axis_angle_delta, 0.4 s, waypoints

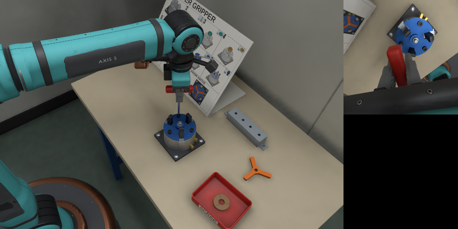R 604 11 180, 0 0 -100, -41 -91 0, 17. Camera 324 -507 840, 27 55 -79, 90 -44 0

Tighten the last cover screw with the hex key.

position: 0.0 0.0 -0.7; rotation: 0.03 0.11 -0.99 0.5; gripper: 0.0
